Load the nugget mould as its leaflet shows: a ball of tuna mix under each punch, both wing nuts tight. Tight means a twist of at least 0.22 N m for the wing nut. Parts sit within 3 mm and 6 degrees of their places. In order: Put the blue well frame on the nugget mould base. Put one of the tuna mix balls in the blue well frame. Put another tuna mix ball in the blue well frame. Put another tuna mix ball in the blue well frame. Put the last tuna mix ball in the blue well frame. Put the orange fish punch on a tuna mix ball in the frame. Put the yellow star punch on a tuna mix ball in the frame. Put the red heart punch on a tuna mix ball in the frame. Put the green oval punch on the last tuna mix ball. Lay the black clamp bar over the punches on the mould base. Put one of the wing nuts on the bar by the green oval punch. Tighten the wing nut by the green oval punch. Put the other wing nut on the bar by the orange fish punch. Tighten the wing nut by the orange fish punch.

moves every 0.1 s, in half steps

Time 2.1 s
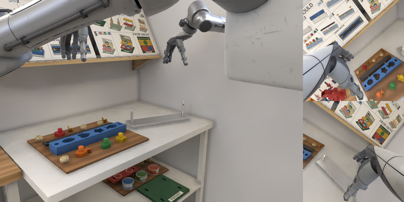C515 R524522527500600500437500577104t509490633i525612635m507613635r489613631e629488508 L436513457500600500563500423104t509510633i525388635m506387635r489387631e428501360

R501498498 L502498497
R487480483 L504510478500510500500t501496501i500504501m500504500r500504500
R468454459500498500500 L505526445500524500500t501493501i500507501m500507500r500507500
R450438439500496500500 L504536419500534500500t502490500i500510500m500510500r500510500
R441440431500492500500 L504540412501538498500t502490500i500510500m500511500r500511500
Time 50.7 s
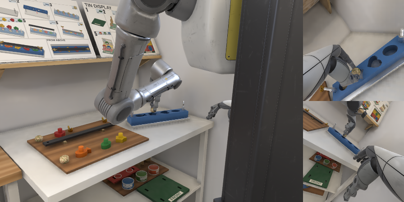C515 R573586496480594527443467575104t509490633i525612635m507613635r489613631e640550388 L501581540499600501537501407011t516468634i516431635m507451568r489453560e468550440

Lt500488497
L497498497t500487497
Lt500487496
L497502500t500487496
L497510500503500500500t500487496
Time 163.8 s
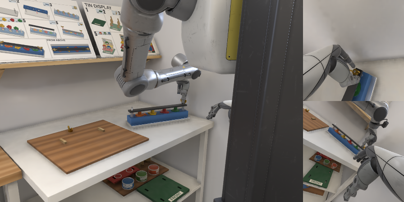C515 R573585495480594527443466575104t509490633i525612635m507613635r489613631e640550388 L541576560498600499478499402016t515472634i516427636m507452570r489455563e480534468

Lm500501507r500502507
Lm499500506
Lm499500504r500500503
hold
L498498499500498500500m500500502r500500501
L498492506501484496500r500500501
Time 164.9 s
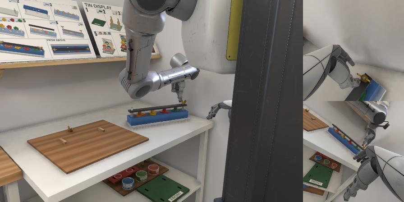C515 R573585495480594527443466575104t509490633i525612635m507613635r489613631e640550388 L536574568506600505508504400027t514479634i516419636m507453580r489457571e485535468

L509498526511464491500
L529498506509464492500
L540500484509464492500e546514490
L540498466509466492500t500498500e530514486
L528498455505478494500e503514484
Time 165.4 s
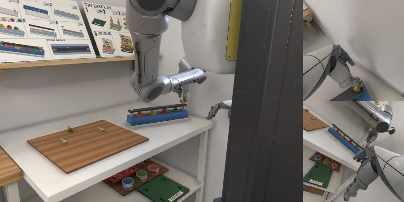C515 R573585495480594527443466575104t509490633i525612635m507613635r489613631e640550388 L541574569511598515539510409023t514475634i516419636m507453580r489457571e495538466

L511500454e487516481
L483502462t499505500e473516479
L461500474t499506500
L451498495
L450498515t499504500
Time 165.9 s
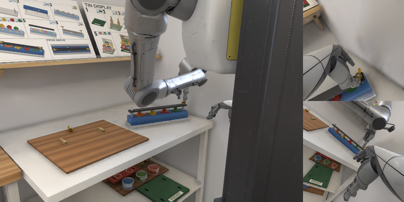C515 R573585495480594527443466575104t509490633i525612635m507613635r489613631e640550388 L539574562511598517543510410027t514479634i516419636m507453580r489457571e489541462

L463498531
L479498540
L507498538t501496500
L529500525t501494500
L544498507t501493500
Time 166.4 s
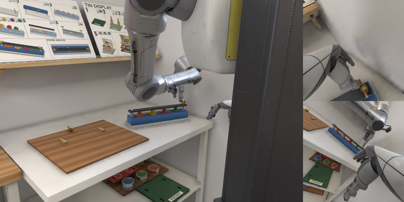C515 R573585496480594527443466575104t509490633i525612635m507613635r489613631e640550388 L535574571511598516543510410031t513483634i516419636m507453580r489457571e491537467

L551498486t501494500e527498505
L546498468
L533498459t500501500
L505500457t499505500
L480500462t499506500
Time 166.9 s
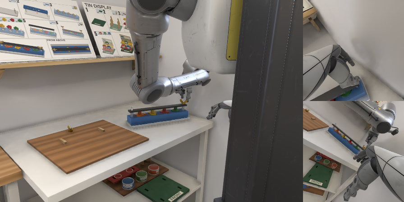C515 R573586496480594527443466575104t509490633i525612635m507613635r489613631e640550388 L543574565511598516543510410022t515474634i516419636m507453580r489457571e494540464

L457500479t499506501
L446498498t499505501
L452498519t499504501
L463500534t500501500e483482520
L487500539e499476528
